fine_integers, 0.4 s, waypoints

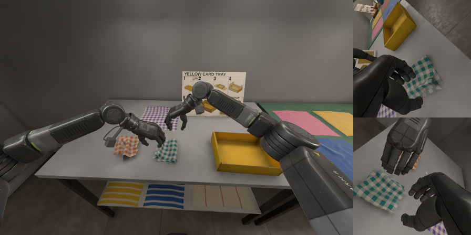R 544 22 953, -1 1 -100, 4 100 1, 41, tips 15 19 125, 21 75 125, 4 75 125, -13 75 121, -27 77 109. L 461 126 924, 19 -2 -98, 2 100 -2, 42, tips 15 -18 124, 21 -75 126, 4 -75 125, -12 -75 122, -28 -78 109. Base. Head 2 34. Camera 120 5 1355, 78 3 -62, 4 -100 0
54363,2162,95343,-565,-31338,-114,4114,1492,1891,12453,2098,7489,12515,382,7520,12508,-1271,7547,12131,-2741,7744,10892,46123,12577,92428,245,29474,-272,4166,1461,-1834,12414,2087,-7496,12564,434,-7504,12499,-1244,-7528,12168,-2764,-7761,10931,0,0,0,364,5943

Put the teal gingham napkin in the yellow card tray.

54092,9456,90343,-505,-31421,25,4145,1507,1888,12455,2094,7495,12512,385,7527,12504,-1268,7557,12129,-2742,7760,10891,45649,9293,90265,371,29298,-570,4194,1470,-1816,12416,2084,-7497,12530,437,-7472,12492,-1243,-7508,12140,-2757,-7726,10930,-3,1,-3,335,5944
